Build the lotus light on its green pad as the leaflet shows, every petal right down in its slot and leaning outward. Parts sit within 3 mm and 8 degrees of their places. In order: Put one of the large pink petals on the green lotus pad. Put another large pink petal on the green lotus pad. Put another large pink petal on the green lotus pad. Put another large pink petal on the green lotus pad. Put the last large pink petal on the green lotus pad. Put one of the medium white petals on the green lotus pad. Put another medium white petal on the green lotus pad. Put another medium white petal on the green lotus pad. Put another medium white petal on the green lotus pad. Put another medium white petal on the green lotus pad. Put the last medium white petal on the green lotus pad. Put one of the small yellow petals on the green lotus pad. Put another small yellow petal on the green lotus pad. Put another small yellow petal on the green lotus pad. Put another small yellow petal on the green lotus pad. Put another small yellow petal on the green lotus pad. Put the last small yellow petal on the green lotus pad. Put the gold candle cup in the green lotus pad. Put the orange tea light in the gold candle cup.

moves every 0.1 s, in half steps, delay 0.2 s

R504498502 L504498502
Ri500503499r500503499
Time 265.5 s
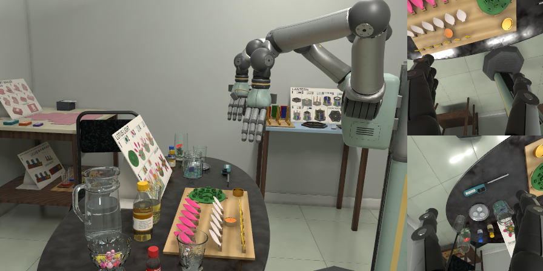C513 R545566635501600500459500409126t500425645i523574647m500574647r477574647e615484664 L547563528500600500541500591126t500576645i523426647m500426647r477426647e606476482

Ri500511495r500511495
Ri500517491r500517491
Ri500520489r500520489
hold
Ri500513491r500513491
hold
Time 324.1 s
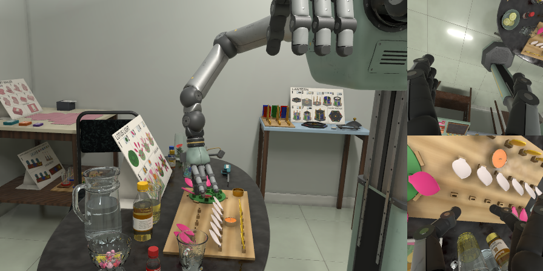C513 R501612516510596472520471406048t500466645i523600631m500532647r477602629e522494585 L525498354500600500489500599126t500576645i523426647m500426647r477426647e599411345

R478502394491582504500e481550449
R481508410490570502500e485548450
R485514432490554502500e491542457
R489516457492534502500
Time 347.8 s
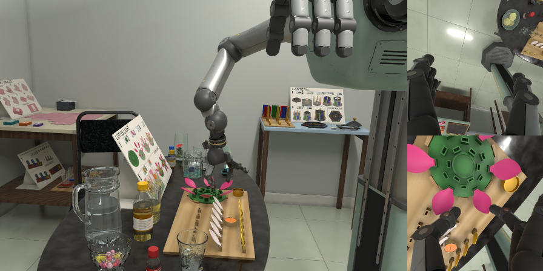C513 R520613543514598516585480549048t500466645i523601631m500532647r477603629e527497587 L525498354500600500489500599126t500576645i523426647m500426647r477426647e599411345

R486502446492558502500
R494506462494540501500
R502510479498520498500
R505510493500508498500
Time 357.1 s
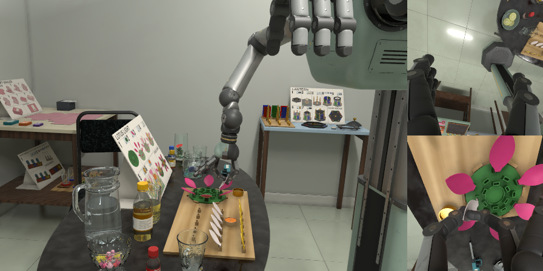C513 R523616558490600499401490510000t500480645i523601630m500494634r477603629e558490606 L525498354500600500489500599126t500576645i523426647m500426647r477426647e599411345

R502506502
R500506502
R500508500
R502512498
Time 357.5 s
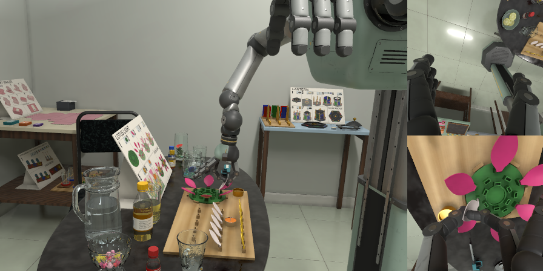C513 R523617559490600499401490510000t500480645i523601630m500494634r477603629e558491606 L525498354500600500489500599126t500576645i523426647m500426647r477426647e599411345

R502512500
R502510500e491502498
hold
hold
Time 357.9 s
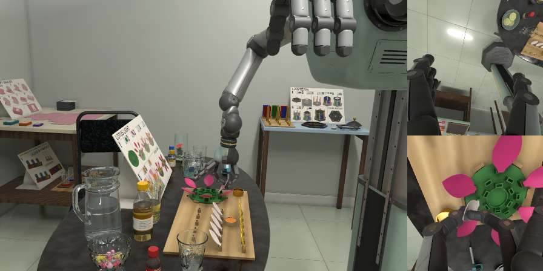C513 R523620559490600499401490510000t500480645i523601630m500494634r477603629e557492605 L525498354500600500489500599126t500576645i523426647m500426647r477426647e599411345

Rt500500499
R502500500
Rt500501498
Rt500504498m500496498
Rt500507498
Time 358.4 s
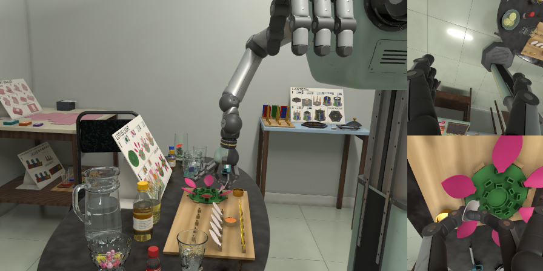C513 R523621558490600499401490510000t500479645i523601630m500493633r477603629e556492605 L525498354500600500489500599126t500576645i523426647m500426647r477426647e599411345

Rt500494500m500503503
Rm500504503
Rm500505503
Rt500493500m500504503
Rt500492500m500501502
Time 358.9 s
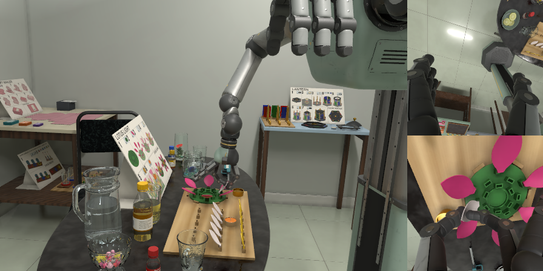C513 R523621558490600499401490510001t500475645i523601630m500494634r477603629e556492605 L525498354500600500489500599126t500576645i523426647m500426647r477426647e599411345

Rt500492500m500499501
Rt500494500
Rm500499500
hold
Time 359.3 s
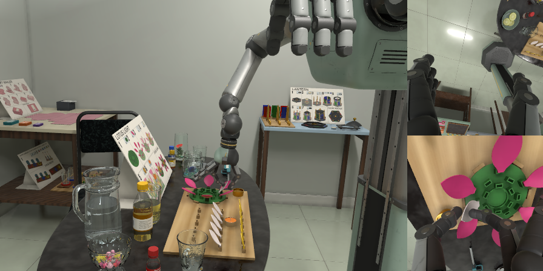C513 R523621558490600499401490510012t500468645i523601630m500497637r477603629e556492605 L525498355500600500489500599126t500576645i523426647m500426647r477426647e599411345

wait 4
R502496500
R504490501
R508482500500498500500
R511474496500492500500
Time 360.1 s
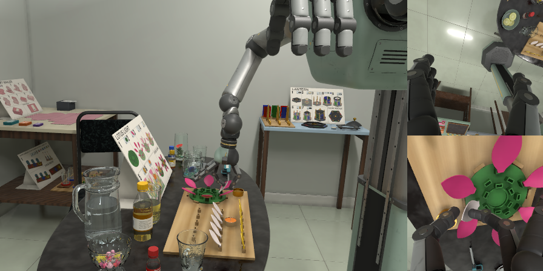C513 R523620558490600499401490510014t500464645i523601630m500496637r477603629e556492605 L525498354500600500489500599126t500576645i523426647m500426647r477426647e599411345

R512470491502484500500
R506472482503468497500
R499478474505448495500
R493490465505432495500
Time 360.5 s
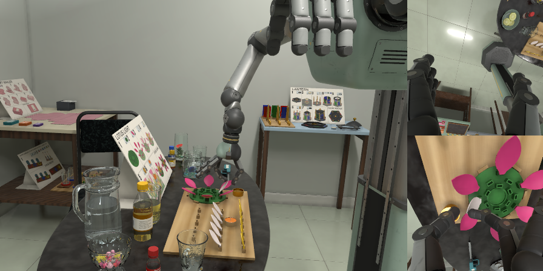C513 R525615557491600499400491500014t500464645i523601630m500496637r477603629e558489606 L525498355500600500489500599126t500576645i523426647m500426647r477426647e599411345

R489496459505422495500
R489498457505416493500
R489500457505416493500e454524475
R491500457503414493500
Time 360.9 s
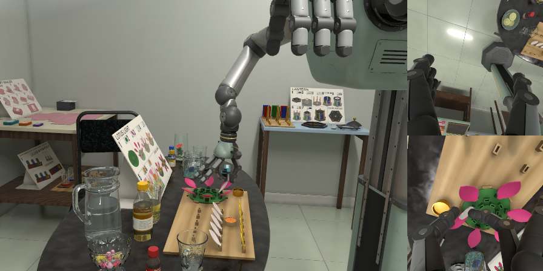C513 R523613549495600498414495449014t500464645i523601630m500496637r477603629e553492604 L525498354500600500489500599126t500576645i523426647m500426647r477426647e599411345

R491498457501416494500
R491498457501416494500
R489500459501418494500
R489500457498416492500
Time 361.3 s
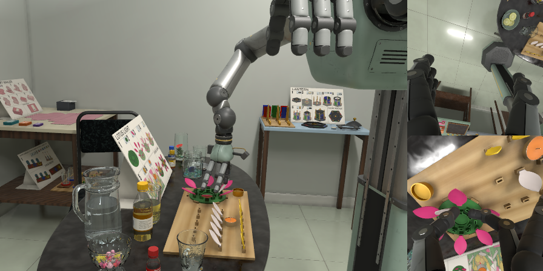C513 R521613540501600498462499408014t500464645i523601630m500496637r477603629e544497599 L525498354500600500489500599126t500576645i523426647m500426647r477426647e599411345

R489498457496416493500e452510465
R489498457494414493500
R489500459494416493500
R491500459492418493500
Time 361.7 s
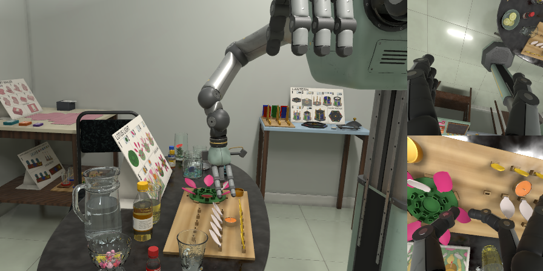C513 R518613531507600499525497403014t500464645i523601630m500496637r477603629e535501592 L525498354500600500489500599126t500576645i523426647m500426647r477426647e599411345

R491498457491416494500
R489498459491416494500
R489500459491420494500e458502456
R490500463491428496500e460498457
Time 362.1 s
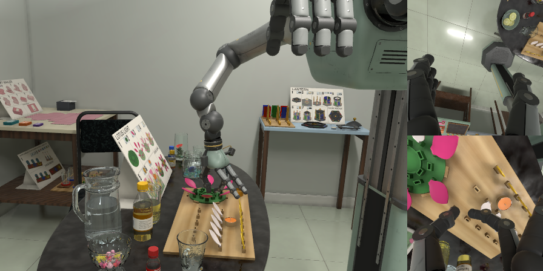C513 R516613521513599498577489438014t500464645i523601630m500496637r477603629e526503584 L525498354500600500489500599126t500576645i523426647m500426647r477426647e599411345

R494502471491440496500
R502506481493460497500
R504508489496478499500
R507510496498490500500
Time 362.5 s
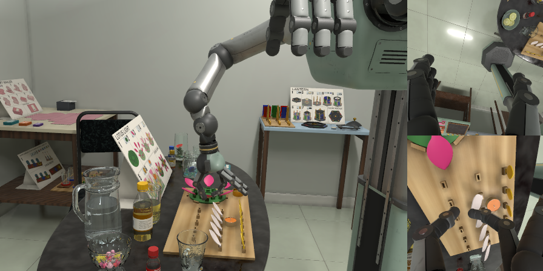C513 R514613514517599499597483483014t500464645i523601630m500496637r477603629e519503576 L525498354500600500489500599126t500576645i523426647m500426647r477426647e599411345

R506508501
R504504501500500500500
hold
hold
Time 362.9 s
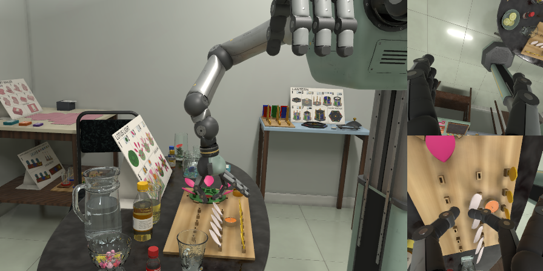C513 R515615513517599499598483490014t500464645i523601630m500496637r477603629e518504574 L525498354500600500489500599126t500576645i523426647m500426647r477426647e599411345

R511510502
R519522502498500500500
R521524502
R515518501
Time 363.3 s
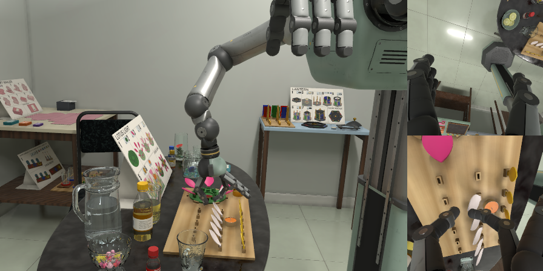C513 R516617513517598499598483490014t500464645i523601630m500496637r477603629e518505574 L525498354500600500489500599126t500576645i523426647m500426647r477426647e599411345

R508514500
R502510500
hold
hold
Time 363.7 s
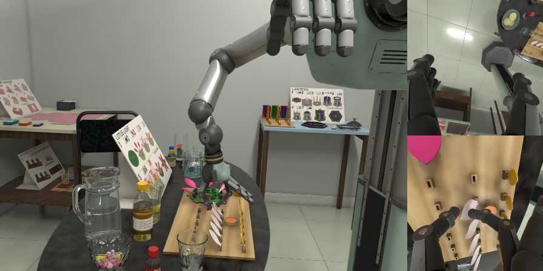C513 R518621513517598498598483490014t500464645i523601630m500496637r477603629e519507574 L525498354500600500489500599126t500576645i523426647m500426647r477426647e599411345

R502498502
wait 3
Rt500507500m500497497
hold
Rm500497497
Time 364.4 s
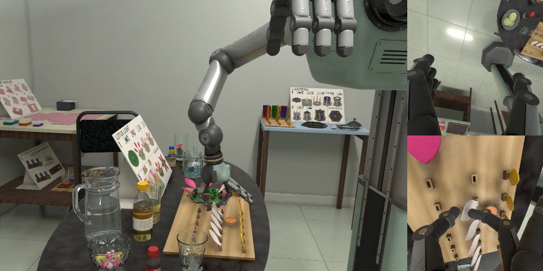C513 R518621513517598498598483491014t500464645i523601630m500496637r477603629e519508574 L525498354500600500489500599126t500576645i523426647m500426647r477426647e599411345

Rt500507500m500497497
Rt500507500m500498498
Rt500507500
Rt500507500
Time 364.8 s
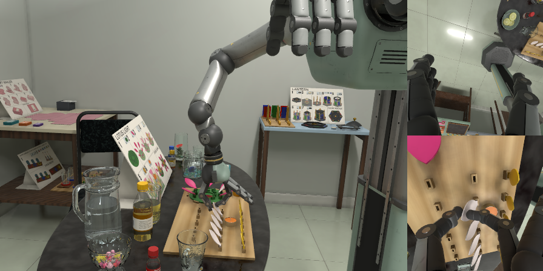C513 R518621513517598498598483490005t500471645i523601630m500493634r477603629e519508574 L525498354500600500489500599126t500576645i523426647m500426647r477426647e599411345

Rt500506500
Rt500506500
Rt500508499
Rt500509498m500498500
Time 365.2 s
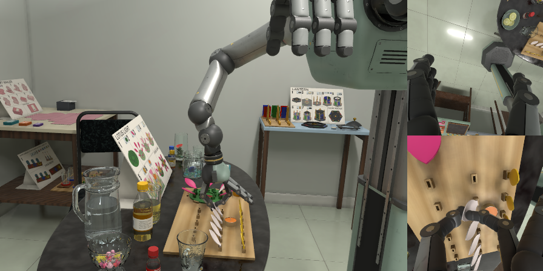C513 R518621513517598498598483490000t500477645i523601630m500492633r477603629e519508574 L525498354500600500489500599126t500576645i523426647m500426647r477426647e599411345

Rt500510497m500497499
hold
R502494502m500496498
R502488502
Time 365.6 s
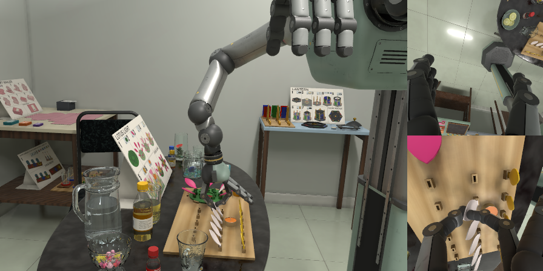C513 R518621513517599498598483490000t500480646i523601630m500494634r477603629e519508574 L525498354500600500489500599126t500576645i523426647m500426647r477426647e599411345

R502480500
R502474502
R502470508500508500500
R502470518502518502500
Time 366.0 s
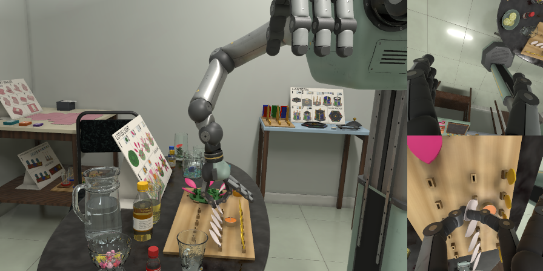C513 R518619513517599498598483491000t500481646i523601630m500494634r477603629e519507574 L525498354500600500489500599126t500576645i523426647m500426647r477426647e599411345

R501476535505534503500
R501484551505550505500
R500492567505566505500
R502498575505576505500
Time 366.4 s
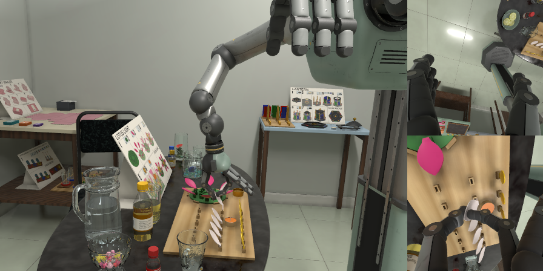C513 R518613517516599498596484476000t500480646i523601630m500494635r477603629e522503580 L525498354500600500489500599126t500576645i523426647m500426647r477426647e599411345

R503500581507580505500
R501498582505580505500e555470550
R501498580503580505500e557466547
R500498578503580505500e556468541
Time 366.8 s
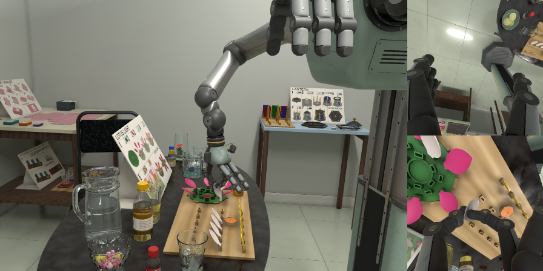C513 R518612533510599496569490429000t500481645i523601630m500494635r477603629e534499592 L525498354500600500489500599126t500576645i523426647m500426647r477426647e599411345

R502500579501582506500
R501500580499582504500
R501498580499580504500
R502498577497578505500
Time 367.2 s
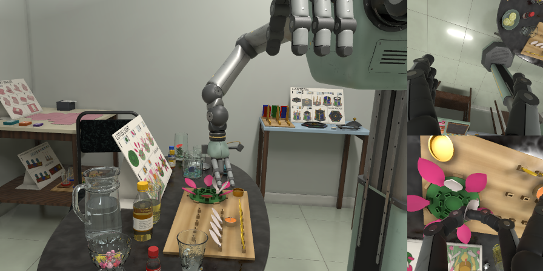C513 R518612550503600494515493401000t500481645i523601630m500494635r477603629e547491602 L525498354500600500489500599126t500576645i523426647m500426647r477426647e599411345

R502500565497566503500
R501502551497552503500
R501508535498534502500
R504512518498518500500
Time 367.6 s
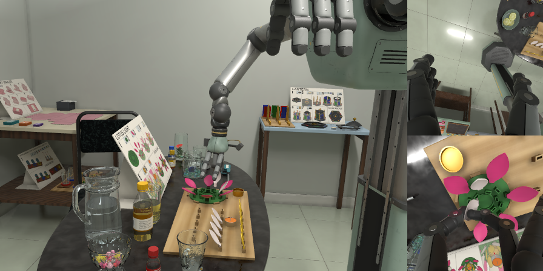C513 R517612566497600492460492409000t500481645i523601630m500495635r477603629e557485607 L525498355500600500489500599126t500576645i523426647m500426647r477426647e599411345

R501510506500508500500
R502508502
R502504500500500500500
hold
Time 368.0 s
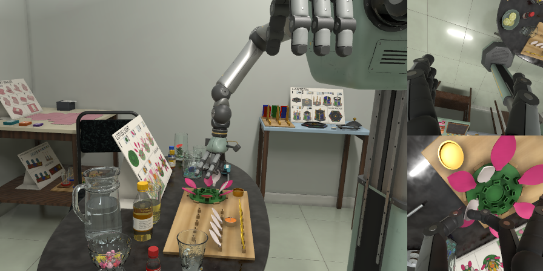C513 R517615571495600492444490417000t500481645i523601630m500495635r477603629e559485607 L525498355500600500489500599126t500576645i523426647m500426647r477426647e599411345

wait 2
R502498498
hold
R500496498
hold
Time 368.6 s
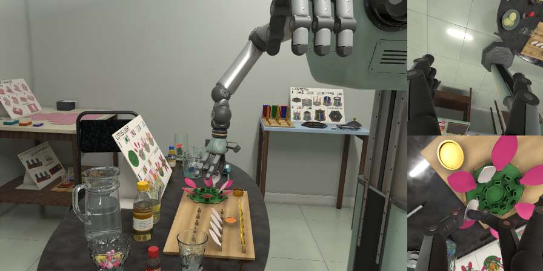C513 R517615571495600492444490417000t500481645i523601630m500495635r477603629e559485607 L525498355500600500489500599126t500576645i523426647m500426647r477426647e599411345

R502498500
hold
hold
R504502499496502501500
R504504499494504499500
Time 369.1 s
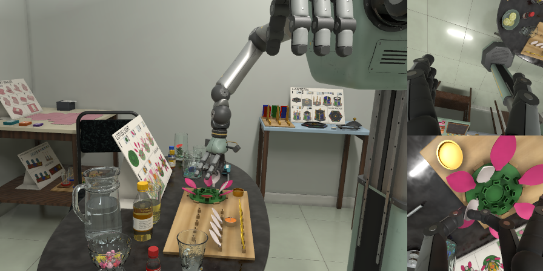C513 R517615571495600492444490417000t500481645i523601630m500495635r477603629e559485607 L525498355500600500489500599126t500576645i523426647m500426647r477426647e599411345

R502504502
R502504500498502500500
R502506500
R502508500
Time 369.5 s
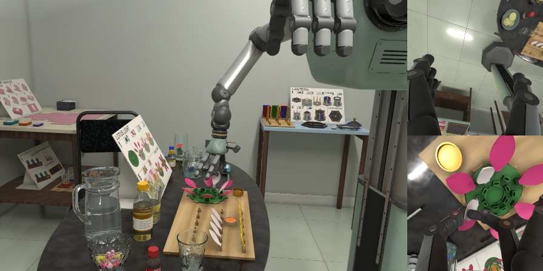C513 R517616571496599489443488419000t500481645i523601630m500495635r477603629e559485607 L525498355500600500489500599126t500576645i523426647m500426647r477426647e599411345

R502510500
R502510500
R502510500
R502510500
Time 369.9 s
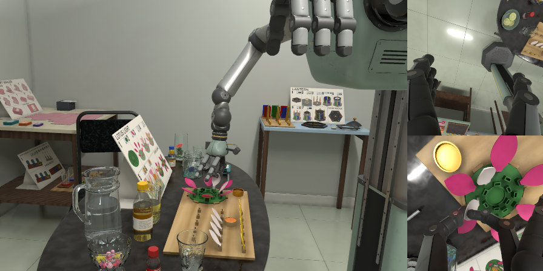C513 R517618571495599488443488419000t500481645i523601630m500495635r477603629e558486607 L525498355500600500489500599126t500576645i523426647m500426647r477426647e599411345

hold
R502500500
hold
hold
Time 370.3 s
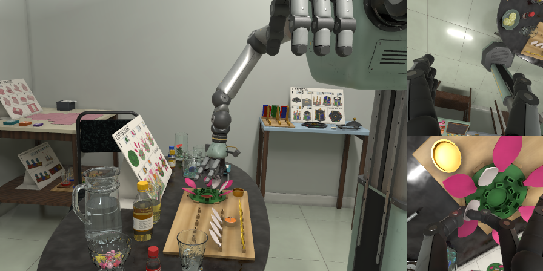C513 R517620571495599489442488419000t500481645i523601630m500495635r477603629e557488607 L525498355500600500489500599126t500576645i523426647m500426647r477426647e599411345

Rt500494500m500502502
Rt500495499m500503502
Rm500503503
Rt500495499m500503502
Rt500493500m500500501
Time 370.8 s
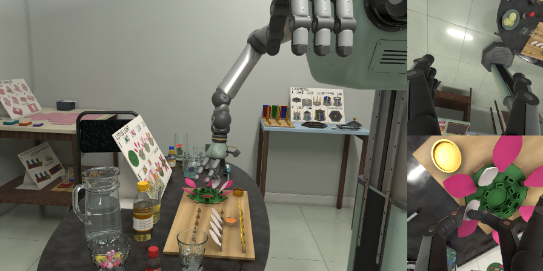C513 R517620571495599489443488419000t500478645i523601630m500496636r477603629e557488607 L525498355500600500489500599126t500576645i523426647m500426647r477426647e599411345

Rt500492501m500499500
Rt500491501
Rt500492500
Rt500494500m500499500
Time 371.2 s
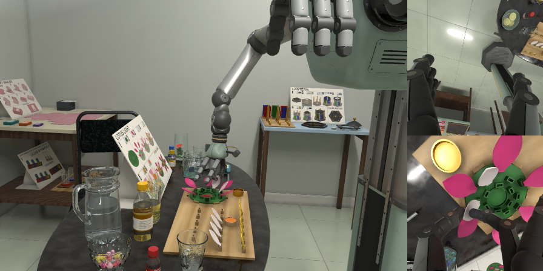C513 R517620571495599489443488419007t500472645i523601630m500497638r477603629e557488607 L525498355500600500489500599126t500576645i523426647m500426647r477426647e599411345

hold
hold
hold
R502496500
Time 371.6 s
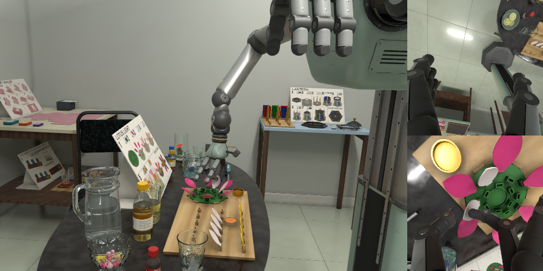C513 R517620571495599489443488419014t500465645i523601630m500496637r477603629e557488607 L525498355500600500489500599126t500576645i523426647m500426647r477426647e599411345

R502490502
R505482505
R508470507500498500500
R509460504500494500500
R505458485502480500500
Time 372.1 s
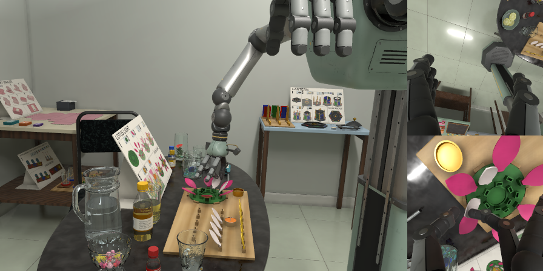C513 R518617572495599489443488419014t500464645i523601630m500496637r477603629e558486607 L525498355500600500489500599126t500576645i523426647m500426647r477426647e599411345

R502462461504464499500
R494474434504444501500
R492490412504428499500
R491498400504418499500e430538470
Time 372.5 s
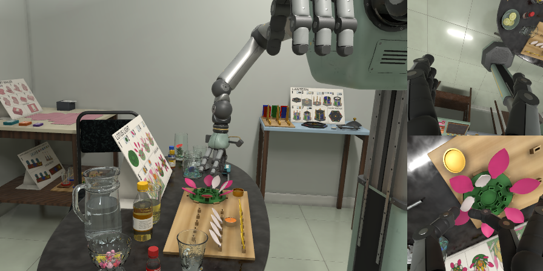C513 R518609567497599489460489409014t500464645i523601630m500496637r477603629e561483608 L525498355500600500489500599126t500576645i523426647m500426647r477426647e599411345

R490498396503414497500e420542460
R490498396503414497500e419544454
R494500395501414496500e416548442
R492498395499414496500e415540436
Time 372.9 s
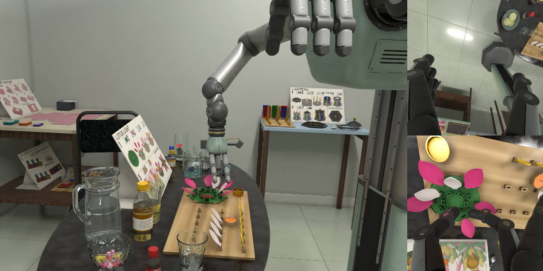C513 R516609545504600492521491403014t500464645i523601630m500496637r477603629e548490602 L525498354500600500489501599126t500576645i523426647m500426647r477426647e599411345

R491498398497416497500e415534426
R491498398495416495500
R491502400494418493500
R493510408495424495500
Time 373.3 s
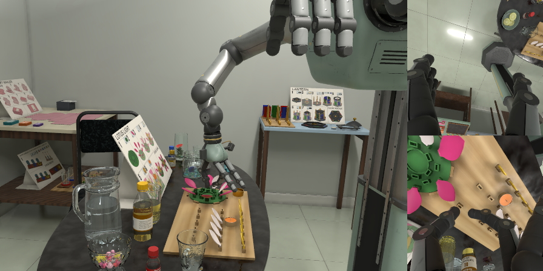C513 R514609522511599495576489436014t500464645i523601630m500496637r477603629e529499589 L525498354500600500489500599126t500576645i523426647m500426647r477426647e599411345

R496520425495438495500
R502524451495458497500
R506522472498476498500
R508516488498490498500
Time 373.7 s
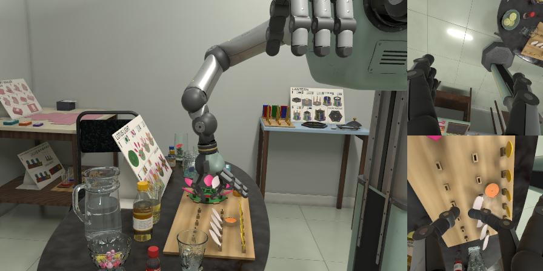C513 R512612504517599498597483483014t500464645i523601630m500496637r477603629e515505570 L525498354500600500489500599126t500576645i523426647m500426647r477426647e599411345

R506510499
hold
R502502502
hold
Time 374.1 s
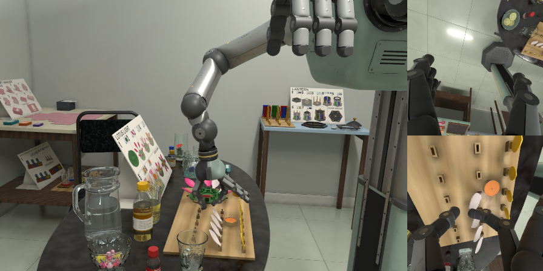C513 R514615501518598498598482491014t500464645i523601630m500496637r477603629e514508565 L525498354500600500489500599126t500576645i523426647m500426647r477426647e599411345

hold
R502498502
hold
R503498503
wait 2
